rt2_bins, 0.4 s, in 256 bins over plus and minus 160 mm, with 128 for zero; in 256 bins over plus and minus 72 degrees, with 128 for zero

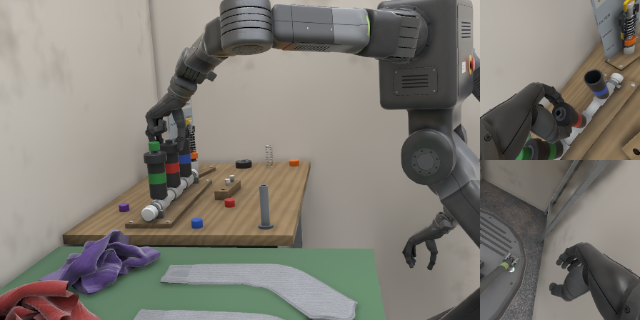R 59 -280 477, 0 0 -100, 100 0 0, 40, tips 15 20 124, 21 74 126, 4 75 125, -12 75 122, -28 77 109. L 564 302 956, -1 1 -100, -100 -2 1, 46, tips 16 -15 124, 24 -76 125, 6 -77 125, -10 -40 59, -21 -39 54. Base. Camera -282 1353 1180, 51 -84 -20, -86 -51 -6

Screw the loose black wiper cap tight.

0 128 128 128 128 128 128 149 128 128 128 128 128 128 128 128 128 128 128 128 128 128 128 128 128 128 128 127 76 171 128 128 128 128 128 128 128 128 128 128 127 126 128 127 126 128 128 128
